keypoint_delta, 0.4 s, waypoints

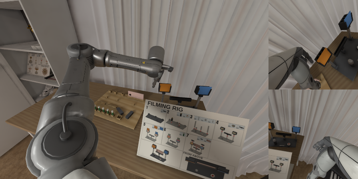R 530 266 206, -26 95 13, 56 4 83, 104, tips 9 -10 133, 25 112 135, 7 113 135, -11 113 131. L 150 341 601, -11 99 6, -48 0 -88, 44, tips 12 -9 134, 16 -92 136, 7 -47 80, -11 -43 71. Base. Head 46 33. Camera 587, 0 55 84, 100 0 0

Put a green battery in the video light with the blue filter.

R500500500 L441514485506500531504501477t502485500i500516500m500500500r500500500 B500500500
